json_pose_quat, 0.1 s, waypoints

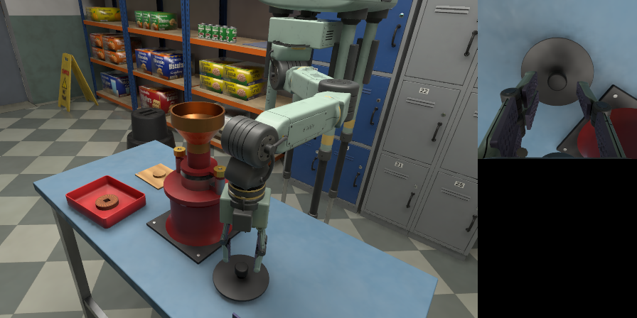R 824 281 69, 0 0 -100, 50 -87 0, 48. Camera 1177 531 512, -70 -54 -47, -63 78 5
{"arm": {"position": [0.824, 0.281, 0.069], "rotation": [0.002, -0.966, -0.259, 0.001], "gripper": 0.048}}

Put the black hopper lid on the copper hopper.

{"arm": {"position": [0.824, 0.281, 0.054]}}
